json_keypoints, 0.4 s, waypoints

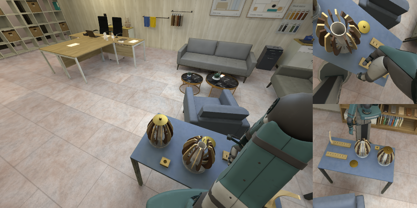R 291 -261 1124, -46 39 -80, 61 -52 -60, 17, tips 15 24 125, 15 69 126, 6 43 74. Base. Camera 24 168 1820, 75 -4 -66, -6 -100 0
{"arm": {"points": [345.6, -307.3, 1219.8, 279.7, -251.1, 1134.8, 302.1, -270.3, 1112.7], "thumb": [14.7, 24.4, 124.6], "index": [15.4, 69.3, 125.5], "middle": [6.3, 43.3, 74.2]}, "base": [0.0, 0.0, 0.000]}

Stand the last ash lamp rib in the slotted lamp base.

{"arm": {"points": [219.1, -390.0, 1220.0, 221.5, -303.4, 1135.0, 220.7, -332.7, 1113.0], "thumb": [14.8, 24.0, 124.6], "index": [15.3, 68.9, 125.5], "middle": [6.2, 43.4, 74.4]}, "base": [0.0, 0.0, -0.001]}
